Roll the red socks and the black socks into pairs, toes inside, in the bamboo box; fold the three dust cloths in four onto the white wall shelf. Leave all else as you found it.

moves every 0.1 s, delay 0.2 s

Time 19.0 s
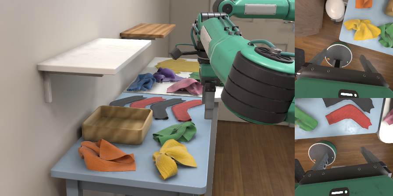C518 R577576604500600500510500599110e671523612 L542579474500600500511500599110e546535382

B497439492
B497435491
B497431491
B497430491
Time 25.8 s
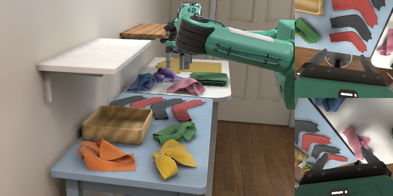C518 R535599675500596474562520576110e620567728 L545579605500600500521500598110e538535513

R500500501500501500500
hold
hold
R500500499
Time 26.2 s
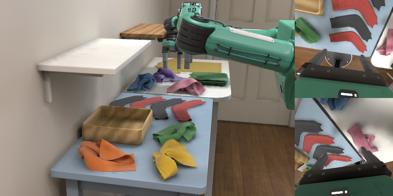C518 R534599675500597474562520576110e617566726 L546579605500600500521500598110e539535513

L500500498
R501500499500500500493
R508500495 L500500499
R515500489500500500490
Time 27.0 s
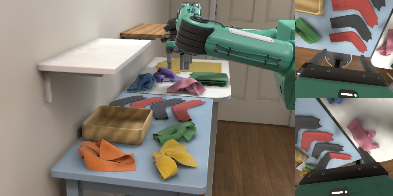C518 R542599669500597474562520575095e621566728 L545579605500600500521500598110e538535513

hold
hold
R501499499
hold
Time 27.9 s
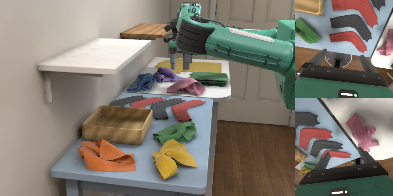C518 R542599669500597474562520575095e622566729 L545579605500600500521500598110e539535513

hold
R500502496502500500495 L497506496500499502490
R499507488506502502500 L489521491501497505500
R497512481510503503496 L483533487501495507480
R496514480511504504500 L480536486501494508500
R496514481511504504495 L479535488501494508470
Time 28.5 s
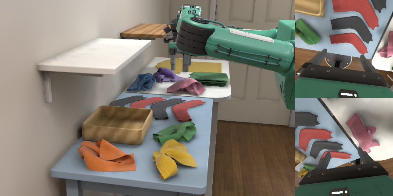C518 R542601666498598479563517575085e618567727 L542585603496600501518500598110e538539510

R497513484511503504500 L479531491501494508500
R496513485511503504495e481500489 L479529493502494509490e499511493
R495513486511504504500e480499488 L479526495502494509500e499510496
R495512487511504504495 L479523497501495508496e499509500
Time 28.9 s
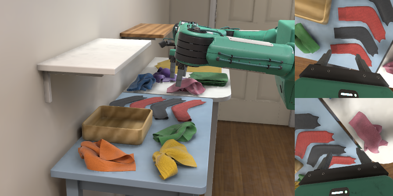C518 R540608659492600496566509574075e611567723 L533600599484599501509501600071e537544505

R495512488511503504500 L478521499500496506500
R494512490509503503494 L478519501500497505495
R492512490 L477519501500497504500
R488513491501500500495 L477517501500497504496
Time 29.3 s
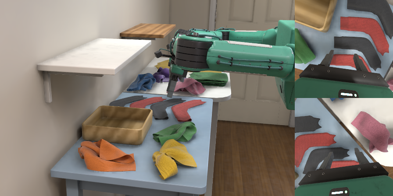C518 R537614653486598514570500571064e604568718 L522611598473596500501500600060e537548506

R483513491 L476516502500497504500
R479512492500500500494 L476515503501498504496
R475511493 L475513502501498504500e499508508
R472512495500500501495 L474511502500497504495e499506510
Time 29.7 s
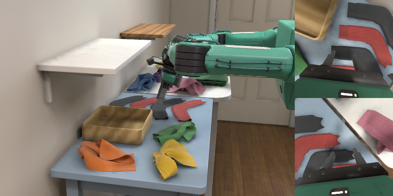C518 R531619650486598515570499571053e598571713 L513618599469595499498501600052e536553508

R470512497 L474509503500497504500e500505511
R476510498e486505486 L479507503500498504500
R487504498
L498497499
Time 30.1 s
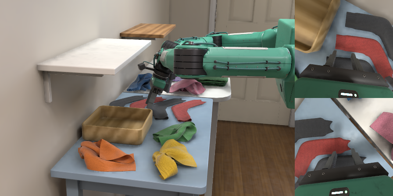C518 R519625648486598515571500571048e592573707 L501623600464593498494500600047e536555512

L502499499
hold
R499501499 L497502501
R497505497 L491508502
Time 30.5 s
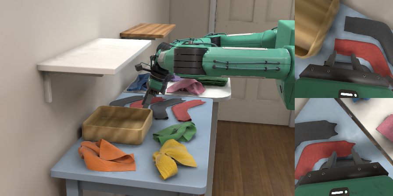C518 R517625648485598515571500571048e591572706 L500623601463593497493500600047e536554512

R495508495 L488513503
R495508496 L489513503
R496507498 L492510502
R498505499 L496507500
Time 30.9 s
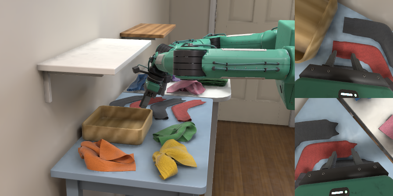C518 R515628647485598515571500571048e590574704 L496627602463593497493500600047e536557515

R500504499 L499505499
R500503499 L500503499
R500503499 L500503499
hold
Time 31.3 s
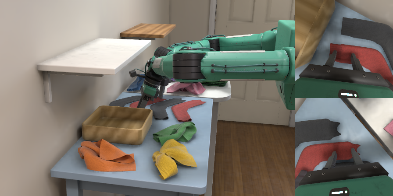C518 R514630647485598515571500571048e590575704 L494630602462593497493500600047e536559515

hold
L500503499
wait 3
R500500500
hold
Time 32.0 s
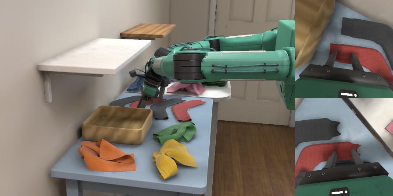C518 R514631647485598515571500571048e589576704 L494630602462593497493500600047e536559515

hold
R500502500
R500503500 L500502499
hold
R500503500
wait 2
R500503500500500500493 L500502499500500500494
hold
L500502499500500500494
hold
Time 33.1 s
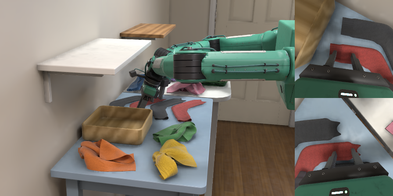C518 R514631647485598515571500571042e589576703 L494630602462593498493500600042e536559515

hold
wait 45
R501503500500500500493 L500502499500500500493
hold
R501503500500500500497
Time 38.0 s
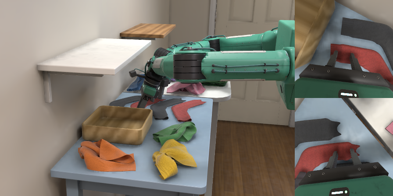C518 R514631647485598515570500571035e589576704 L494630602462593498493500600034e536559515

R501503500500500500490
R501503500500500500495 L501502499500500500493
hold
hold
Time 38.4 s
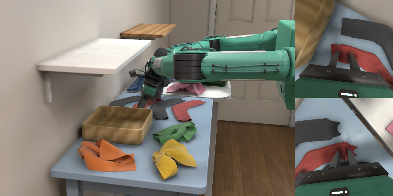C518 R514631647485598514570500571026e590576704 L494630602462593498493500600027e536559515

hold
R501503500500500500494 L500502499500500499493
hold
R501503500500500500497
hold
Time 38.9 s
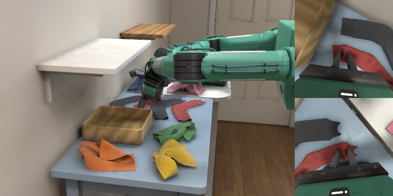C518 R514631647485598514570500571021e590576704 L494630602463593498493500600021e536559515

R501503500501500500495 L501502499500500500493
hold
hold
hold
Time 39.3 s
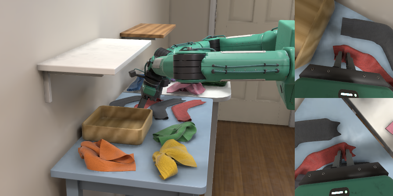C518 R514631647485598515570500571014e589576704 L494630602463593498494500600014e536559515

R501503500500500499494 L501502499500500500494
hold
hold
hold
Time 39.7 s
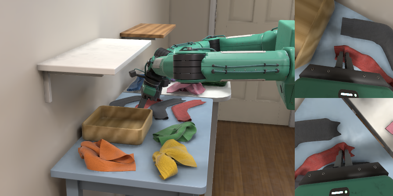C518 R514631647485598515570500571007e589576703 L494630602462593498494499600007e536559515

R501503500500500500495 L500502498499500500495
hold
hold
hold
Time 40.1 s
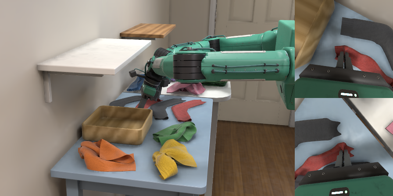C518 R514631647485598514570500571003e589576704 L494630602462593498494500600003e536559515

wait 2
R502495500 L502494499500499500500
R503487499 L503486499
R505481499 L505480499
R508479498 L508479499
R512479497 L513480497500500500500
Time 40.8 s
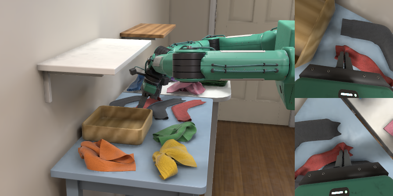C518 R515626646485598514570500571003e590574704 L495624603463593498493500600003e536557515

R518481495e503490505 L518481495e501488493
R524484494 L524483493e501487491
R529487493 L529487492
R534492492 L533493491
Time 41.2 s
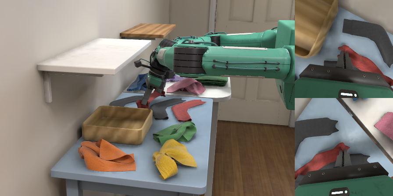C518 R522619645485598515570500571003e591570707 L502618601462593498493500600003e536552512

R537497492 L536497491
R541501490e510501508 L541500490
R544502490e511501509 L545501489
R545502489e510502508 L546502490
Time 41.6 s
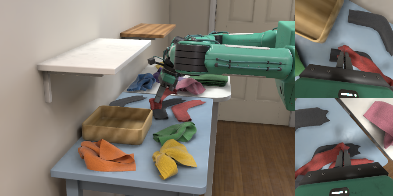C518 R539618641485598514570500571003e596571711 L519616597462593498493500600003e537550507

R542503490 L542504490
R534503492 L533503492
R527505495 L526504494
R518507497 L518507497
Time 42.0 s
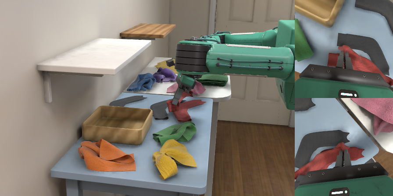C518 R554619638485598514570501571003e600572714 L534617594462593498493500600003e537551506

R511510498 L512510498
R507514499501500500500 L507514499e499505502
R505515499 L505516499
R503510499 L503510499
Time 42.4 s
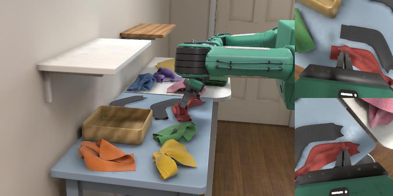C518 R560624637485598515571500571003e602575715 L540622593463593497493500600003e536553507

hold
hold
hold
hold
hold
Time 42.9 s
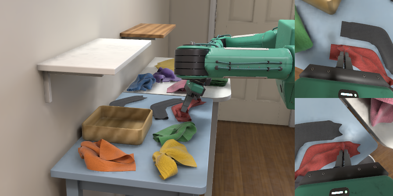C518 R560626637485598515571500571003e602576715 L540624593463593497493500600003e536554507

hold
L501499499
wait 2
R498502498 L500503502
R496505496 L500506505
R496507496 L500507505
R497506497 L500506504
R498504497 L500504503
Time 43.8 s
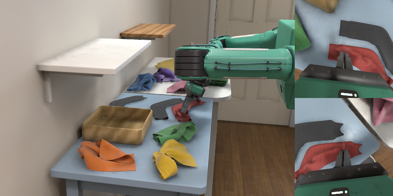C518 R558629636485598515571500571003e601577714 L540627595463593497493500600003e536556509

R499502498500500500510 L500502502500500500510
R501500499500500500509 L501501499500500500509
R502500501500500500518 L501500497500500500521
R504499502 L501499495
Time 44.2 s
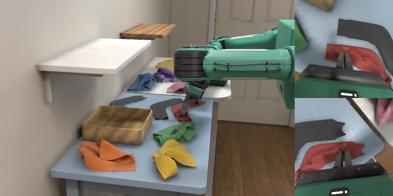C518 R558630635485598515571500571013e600578713 L540628596463593497493500600012e536557510

R505499503500500500522 L501499494501500500522
R505499503 L501499493
R505499503500500500513 L501499493500500500512
R504499502 L501499495
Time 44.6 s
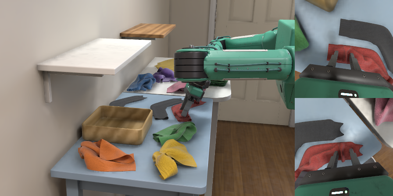C518 R559630637485598515571500571047e602578715 L540628593463593498493500600047e536557508

R503499502500500500503 L501498497500500500503
R502494501 L501494498
R502488500500500500503 L501488499500500500503
R501481499 L501481499
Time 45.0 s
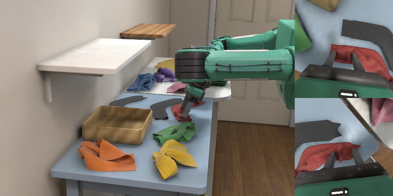C518 R560629638486598515571500571053e603578716 L540627592463593498493500600052e536556506

R500477498 L501478500
R500483498 L501484500e501488501
Re498494500 Le501494500
hold
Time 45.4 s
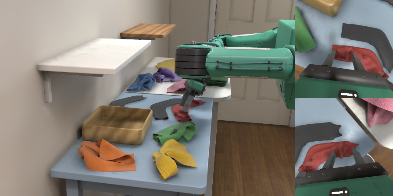C518 R560621637485598514571500571056e602575716 L540620592463593497493500600055e537552506

hold
hold
hold
R500493501495504500503 L501497497500507500503
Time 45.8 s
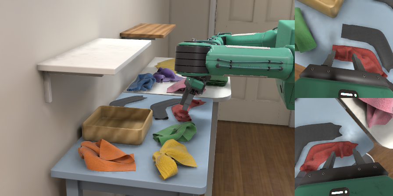C518 R560621637486598515571500571056e602573716 L540620592463593497493500600055e537551506

R500487503489507500505 L501494495500514500506
R500484504487509500500 L501493494500518500500
R500485503487509499503 L501494494500518499500
R499485502487509499500 L500495494500517499500
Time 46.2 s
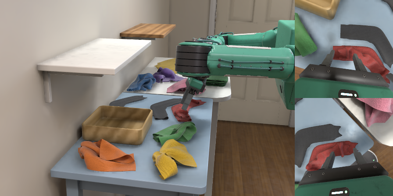C518 R560617639487599504576508564061e607573720 L540618591463593503510500600061e537550501

R499486501486509500503 L501496495500517499505
R500486501486509500500 L502497496500517499500e504495486
R500487501487509500503 L501497496500517499503e504496485
R499488499487509499500 L501497497500518499500
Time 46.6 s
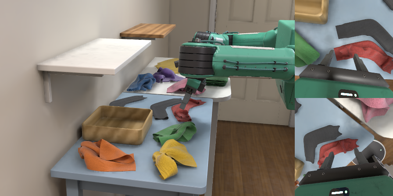C518 R559612639487598486584519551067e616573725 L540617589467593512534500594066e539549493

R498489498487509499500 L501498497500517500500
R499489497487509500500 L502499498499517500500
R499489497487509500500 L502499499499517499504
R499490497487509500500 L502499500500518499500
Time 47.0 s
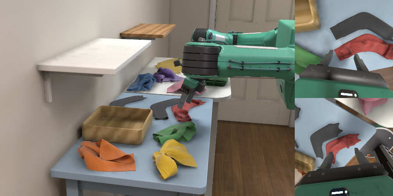C518 R558607639485594469590526535070e623573728 L540616588471594520557500582069e540549488

R498490497487509499500 L501500500500518500500
R498490496487509499500 L501501501500518500500
R497490496486509500500 L501502501500518500500e502501492
R498490496487509500500 L500503500501518500500
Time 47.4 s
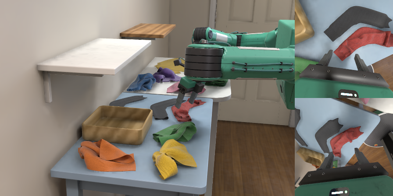C518 R558603638481587454594530517070e630575731 L541616589478594526577500564073e541549484

R498490496487509500500 L500503500500518500504
R498490495487509500500 L500504501500517500500
R497490496487509499500 L501504501500517500504
R497491496487509499500 L501505500500518500500
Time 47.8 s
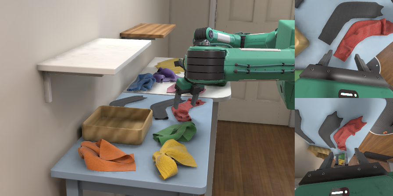C518 R556599636473575440595531496070e636576733 L541618589487594531592500539078e542551481

R497491495486509500500 L501505500500518500500e501501497
R498491495487509500500e513501503 L501505500500518500500
R498491495487509500500e512498502 L502505500500517500500
R497491494487509500500 L501507500500511500500
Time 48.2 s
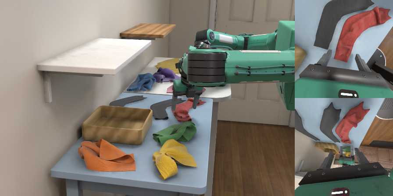C518 R554595635465562430594527477070e642577734 L541620590496594534599500513078e543551480

R497494493487509499500 L501511500
R497493494487509500500 L501512500
R497493494487509500500 L501513500
R497494493486509500500 L501515500
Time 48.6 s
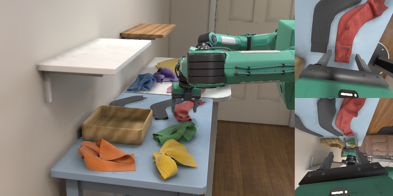C518 R553592632456548425590520460070e647577735 L541626590498594534600500506078e542554481

R497495492487508500500 L501515500
R498497495492505500500 L501510499
hold
hold
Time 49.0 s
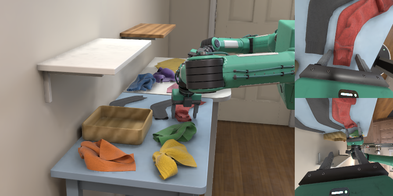C518 R552591630449537423585513450070e649579735 L541630590498594534600500507078e542557481

R501499499
L501500499500500500488
hold
hold
hold
